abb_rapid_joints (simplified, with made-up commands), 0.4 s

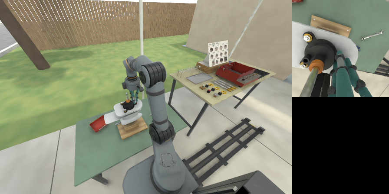R joints 21 -23 15 94 -24 84 -81, 548 -38 327, 0 1 -100, 86 -50 0, 21. Torso joints 643. Base. Camera 16 132 864, 66 -34 -67, -45 -89 0
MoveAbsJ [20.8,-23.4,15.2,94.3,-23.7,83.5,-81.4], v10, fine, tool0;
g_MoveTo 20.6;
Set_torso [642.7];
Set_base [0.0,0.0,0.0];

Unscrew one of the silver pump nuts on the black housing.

MoveAbsJ [21.3,-24.5,11.2,99.8,-23.0,80.9,-79.9], v60, fine, tool0;
g_MoveTo 19.0;
Set_base [0.1,0.0,0.0];
